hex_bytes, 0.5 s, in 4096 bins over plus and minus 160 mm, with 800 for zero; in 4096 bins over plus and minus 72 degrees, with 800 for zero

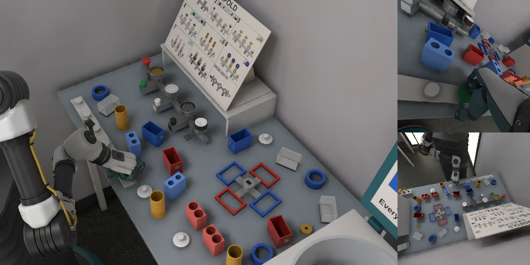R -225 1172 871, 0 100 0, 98 0 17, 26, tips 16 18 107, 17 76 108, 6 44 72, -10 40 64, -21 40 58. Base. Camera 1186, 0 74 67, 100 0 0

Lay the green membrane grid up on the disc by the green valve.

8BC8485158027F6800E2F80180C7FF8008008008008017D08018017D780A80E7E4800800800
